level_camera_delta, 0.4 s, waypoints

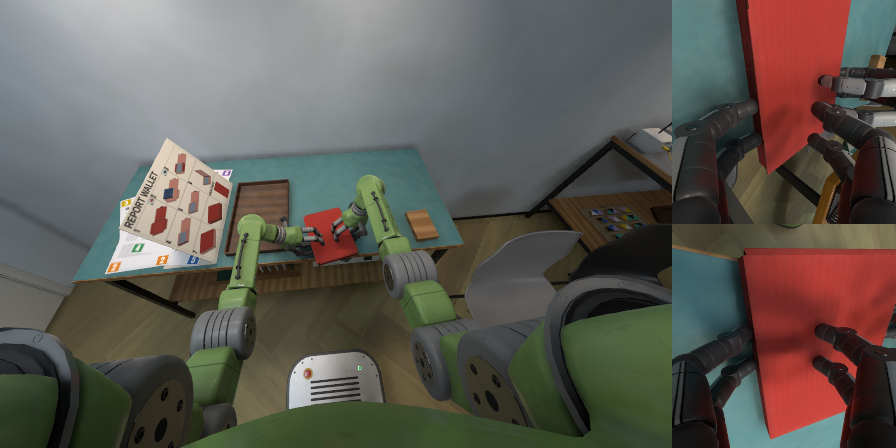R 36 751 470, -30 95 -9, -91 -31 -28, 58, tips 18 -37 146, 18 37 146, -18 37 147, -18 -37 146. L -80 736 422, 67 71 20, 69 -70 17, 50, tips 18 33 147, 18 -33 147, -18 -31 146, -18 33 147. Base. Head -5 55. Camera 780, 0 82 57, 100 0 0

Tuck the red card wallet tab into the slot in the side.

R508492504500500499497t500504499i500500500m500500500r500501501 L488494489497495498491t500499500i500508499m500499501r500500500 B500500500 E500500
